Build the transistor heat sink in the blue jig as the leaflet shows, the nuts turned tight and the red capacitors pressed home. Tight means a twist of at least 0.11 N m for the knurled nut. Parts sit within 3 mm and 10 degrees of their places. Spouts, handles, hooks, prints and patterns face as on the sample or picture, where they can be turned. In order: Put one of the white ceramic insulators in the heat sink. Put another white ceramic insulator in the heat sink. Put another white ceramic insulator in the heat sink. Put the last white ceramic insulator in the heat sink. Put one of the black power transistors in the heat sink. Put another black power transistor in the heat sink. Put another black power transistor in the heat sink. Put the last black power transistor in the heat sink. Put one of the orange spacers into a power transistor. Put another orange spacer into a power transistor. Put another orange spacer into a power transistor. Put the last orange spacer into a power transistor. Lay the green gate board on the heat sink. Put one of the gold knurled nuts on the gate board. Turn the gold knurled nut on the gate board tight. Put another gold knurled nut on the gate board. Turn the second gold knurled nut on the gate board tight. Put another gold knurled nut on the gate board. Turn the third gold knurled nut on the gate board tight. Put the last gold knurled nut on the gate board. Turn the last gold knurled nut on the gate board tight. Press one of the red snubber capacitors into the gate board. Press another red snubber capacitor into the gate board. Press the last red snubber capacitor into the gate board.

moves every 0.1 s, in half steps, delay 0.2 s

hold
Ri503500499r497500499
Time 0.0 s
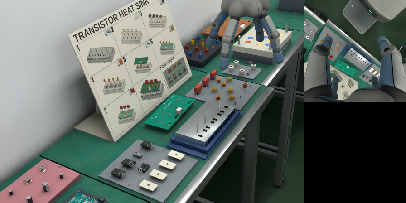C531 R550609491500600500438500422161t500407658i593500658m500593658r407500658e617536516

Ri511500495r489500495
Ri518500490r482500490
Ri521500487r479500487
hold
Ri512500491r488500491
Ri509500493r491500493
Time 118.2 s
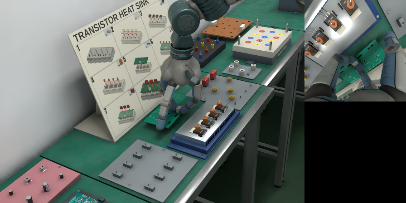C531 R509654500493600504414492550008t500487657i606500651m500514657r394500652e579560509

R556446451500504500500
R568456439500504500500
R574470437500504498500
R568486441500504498500
R558500451t500505498i498500501m500491496
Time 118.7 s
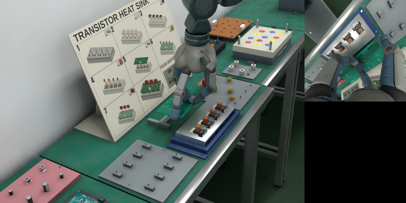C531 R520641490493600504415492552008t500487657i599500655m500514657r400500655e590554507

R536512468
R516516486
R506512497
hold
R500500500
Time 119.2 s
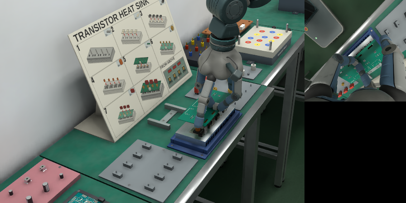C531 R533641480494600504416492554008t500486657i597500656m500513657r400500655e598551506

R498500500500502500500
hold
hold
R500502500502500502500
R500506500
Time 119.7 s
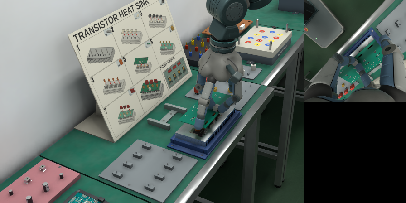C531 R533642480494600504417493555008t500486657i597500656m500513657r400500655e597551506

R500508498502500502500
R500510500e502508498
R500512500500500502500
R502512502
R500510500
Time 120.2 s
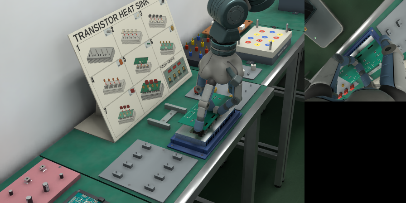C531 R532644480493600505417491555008t500486657i597500656m500513657r400500655e597552505

R500508500
hold
R500502500
hold
hold
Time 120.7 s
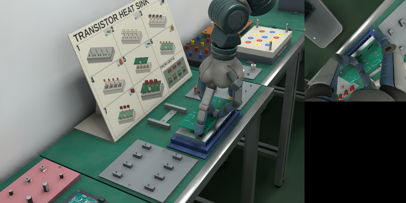C531 R533646480492600505417491555008t500486657i597500656m500513657r400500655e597553505

Rt500503499m500495498
Rt500501500m500499500
Rt500498500m500502500
Rt500496500m500504500
hold
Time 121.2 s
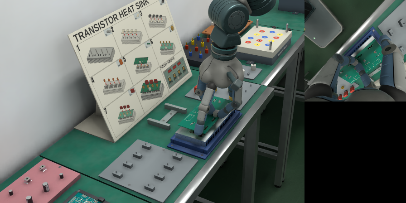C531 R533646480492600505417490555009t500486657i597500656m500513657r400500655e597553505

Rt500499500
hold
hold
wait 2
R500490500
R502480502500498500500
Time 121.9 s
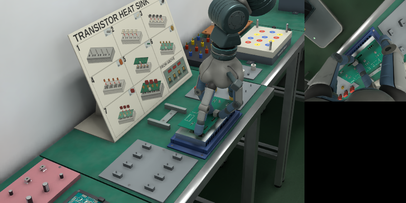C531 R533646480492600505417491555015t500483657i597500656m500517657r400500655e597553505

R506474513500482500500t500499500i512500494m500501500r489500493
R512474529502464498500t500496500i518500490m500504500r486500491
R519480544501444496500t500496500i518500489r485500491
R522490553501432496500i514500490r487500490
R525498559501426496500i510500491r489500491
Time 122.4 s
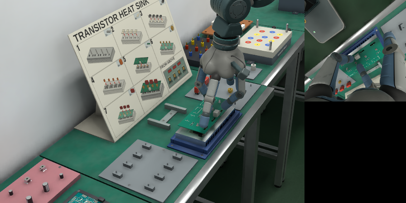C531 R534641484492600504408491539020t500481657i610500649m500519657r390500649e600551508

R525502561501424496500i507500494m500501500
R525506559503424495500r496500496
R525508559503426495500i503500498
R525512559503426495500
R525514557503424495500r499500499
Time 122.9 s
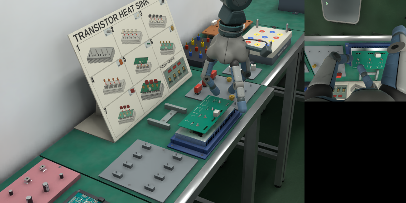C531 R541641499494600501404494473024t500479657i623500639m500521657r377500639e609550514

R525518557504424497500
R524524555504424499500
R522530551506426499500
R519536544506428499500
R512534529504442499500
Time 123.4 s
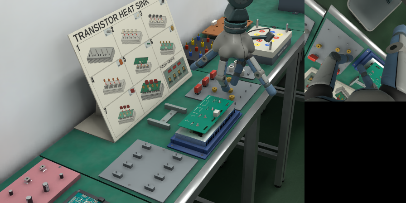C531 R547646514495600500443497418024t500479657i624500638m500522657r376500638e614549518

R506526515502460502500
R503516504502480502500
hold
hold
hold
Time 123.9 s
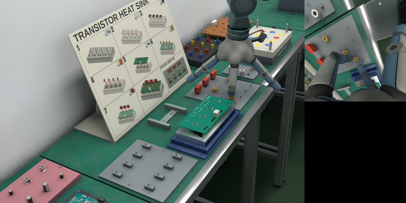C531 R549653519495600501478500402024t500479657i624500638m500522657r376500638e614550520

R500506500
R500516500
R500522500
R500520500
R500516500
R500512500
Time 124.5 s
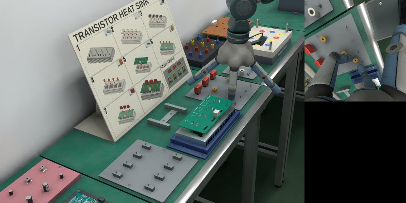C531 R549655519495600501478500403024t500479657i624500638m500522657r376500638e613550519

hold
R500502500
hold
Rt500505500m500495500
hold
Rt500505500m500495500
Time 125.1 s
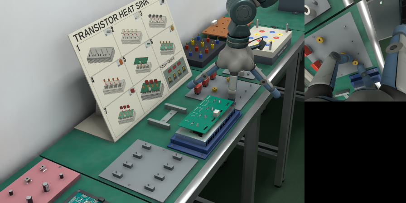C531 R549658519495600501477500403024t500479657i624500638m500522657r376500638e611551519

Rt500505500m500495500
Rt500505500m500495500
Rt500501499m500498499
Rt500501498i498500502m500497497r502500501
Ri497500503r503500502
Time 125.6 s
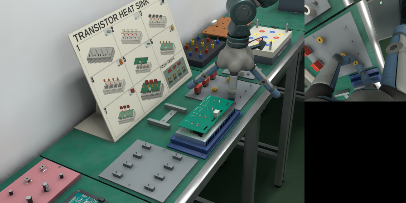C531 R549658519495600501477500403012t500485658i624500638m500516658r376500638e611551519

Rt500503499i497500503m500495498r504500504
Ri497500502m500496499r504500503
Rr504500504
Ri498500502r504500503
Ri496500503
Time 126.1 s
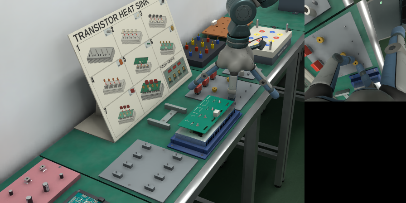C531 R549658519495600501477500403012t500485657i621500641m500516657r380500642e611551519

R500498500t500503499m500494498
R500490500t500504498i495500503m500493497r503500502
R500480498500498500500i494500504m500492497r505500504
R495466493500486498500r506500504
R489458483500474498500i496500503r506500504
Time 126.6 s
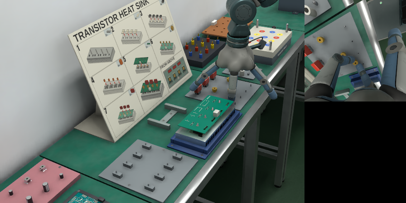C531 R549657519495600501477500403011t500485658i616500645m500516658r385500645e611551519

R482456472500466498500i496500503
R478460463500464498500
R474466457500462498500i497500502m500493496r502500501
R471472454500462498500
R471476452500462498500
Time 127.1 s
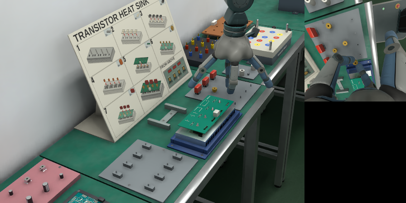C531 R546647514496600500500500400011t500485657i609500649m500515658r392500650e613550518

R471480452500464498500
R468482450500464500500
R468484450500462500500
R468486448500462498500
R470490450500462498500
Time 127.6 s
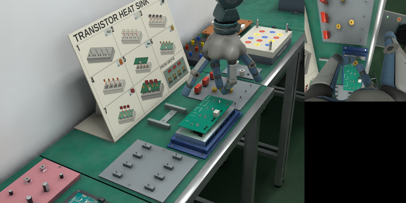C531 R538641501497600499533500406011t500485657i608500650m500515657r393500651e606550515

R468492448500462500500
R468492448500464500500
R468494448500464500500e460516478
R468496448502464500500
R470498448502462500500
